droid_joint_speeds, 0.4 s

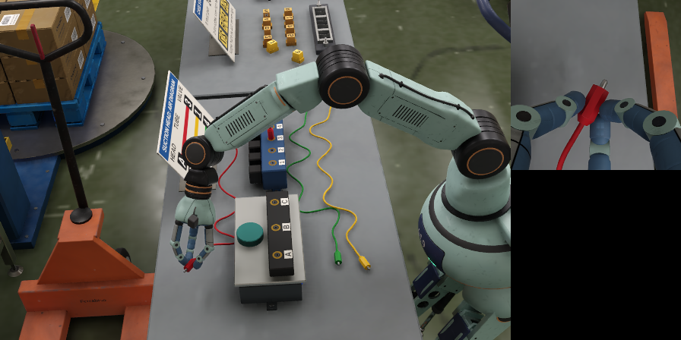R joints 10 41 76 43 49 6, 650 12 90, 30 45 -84, 75 -65 -8, 10, tips 0 -19 150, 7 8 147, -6 8 146. Torso joints 271. Base. Camera 642 1076 1266, -11 -74 -66, -98 21 -7

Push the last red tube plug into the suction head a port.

[0.01, -0.14, -0.08, -0.12, 0.17, 0.18, 1.00, 0.000, 0.003, -0.005, 0.000, 0.000, 0.000, 0.000, 0.000, 0.000, 0.000, 0.000, 0.000, 0.000]
